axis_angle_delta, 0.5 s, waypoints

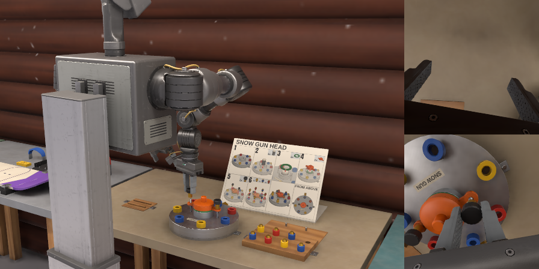R 411 11 137, 0 0 -100, 19 98 0, 27. L 548 261 174, 47 0 -88, 0 -100 0, 110. Base. Camera -961 -1136 788, 76 60 -23, 62 -79 -1

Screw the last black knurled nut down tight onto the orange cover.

right position: 0.0 -0.2 -1.0; rotation: 0.31 0.40 -0.86 0.1; gripper: 1.8
left position: 0.0 -0.1 0.0
base: 0.0 0.0 0.0
